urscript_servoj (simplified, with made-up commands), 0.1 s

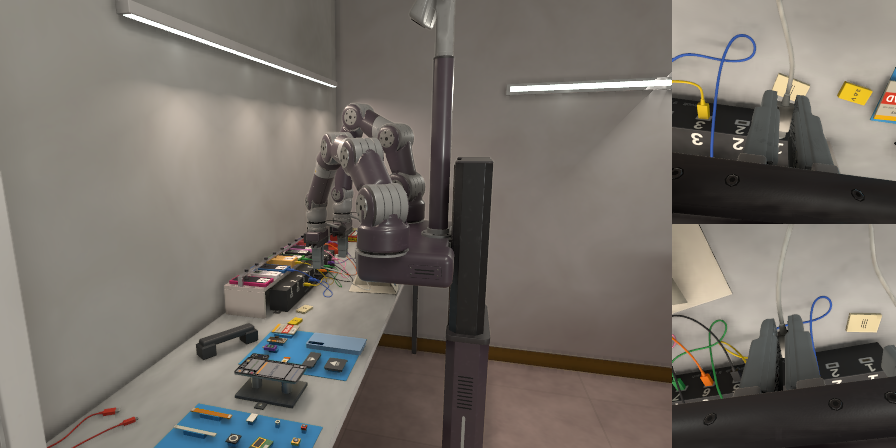R joints 23 14 38 119 -2 9 -20, 297 -294 984, 0 0 -100, 2 100 0, 10. L joints -51 45 26 68 1 41 50, 356 -186 969, -1 0 -100, 2 100 0, 14. Torso joints 822. Base. Camera -132 1187 1408, 29 -94 -20, -96 -29 -1
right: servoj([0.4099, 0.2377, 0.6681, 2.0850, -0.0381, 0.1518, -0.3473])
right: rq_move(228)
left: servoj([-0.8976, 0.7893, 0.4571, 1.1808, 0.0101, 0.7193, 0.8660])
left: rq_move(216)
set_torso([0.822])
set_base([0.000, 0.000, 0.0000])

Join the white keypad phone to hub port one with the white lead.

right: servoj([0.3598, 0.3412, 0.6697, 1.9807, -0.0080, 0.1473, -0.3366])
right: rq_move(255)
left: servoj([-0.8589, 0.9258, 0.4504, 1.0882, 0.0098, 0.6784, 0.8368])
left: rq_move(254)
